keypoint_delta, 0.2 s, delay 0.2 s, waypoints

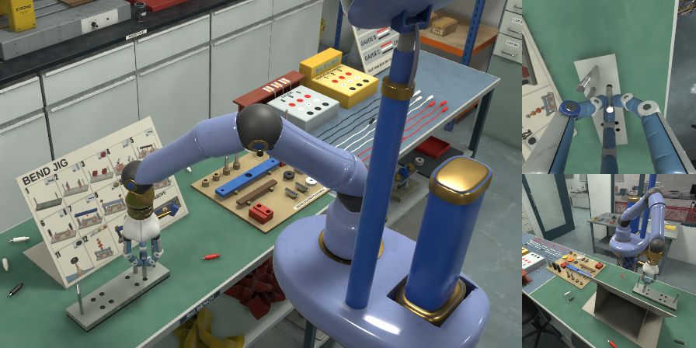R -230 1128 1210, -1 100 1, 15 1 -99, 6, tips 0 -11 146, 11 6 146, -9 6 146. Base. Camera 1218, 3 58 82, 100 -5 0

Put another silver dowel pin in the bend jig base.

R499501503501501489499500502t500511495i486492492m513491492 B500500500
